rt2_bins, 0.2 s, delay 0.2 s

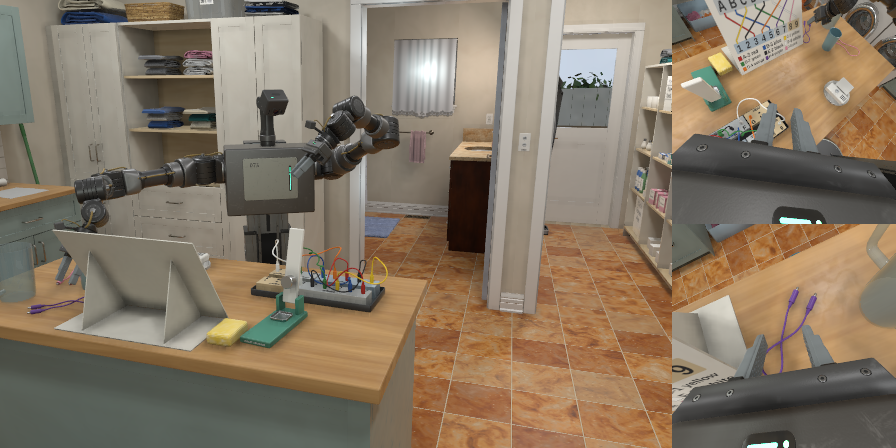R 632 -655 81, 45 -38 -81, -65 -76 0, 50. L 607 35 365, 15 -72 -68, -98 -20 0, 22. Base. Camera 2258 -195 631, -95 20 -25, 21 98 0

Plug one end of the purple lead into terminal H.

0 141 117 110 128 128 128 162 128 128 128 128 128 128 205 128 128 128
